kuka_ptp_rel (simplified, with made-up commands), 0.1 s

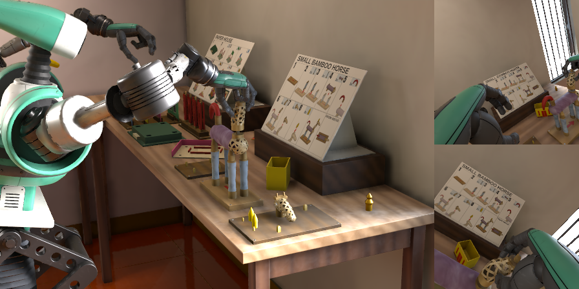R joints 140 52 -109 119 64 -61 80, 572 -108 259, 31 16 -94, 95 -1 31, 26, tips 15 25 124, 24 65 125, 6 67 125, -10 42 56, -22 42 51. L joints 77 114 -34 124 136 -44 3, 432 286 363, 30 -47 -83, -87 22 -44, 39, tips 15 -20 124, 24 -74 125, 6 -74 125, -10 -41 66, -21 -39 60. Torso joints 165. Base. Camera -84 -1596 635, 36 89 -28, 93 -38 -3

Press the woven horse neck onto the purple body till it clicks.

R: PTP_REL {A1 0.64, A2 -0.15, A3 -0.93, A4 0.07, A5 -0.07, A6 0.49, A7 0.39}
R: GRIP(10.7)
L: PTP_REL {A1 0.04, A2 0.01, A3 0.10, A4 -0.03, A5 0.04, A6 -0.08, A7 0.04}
L: GRIP(39.1)
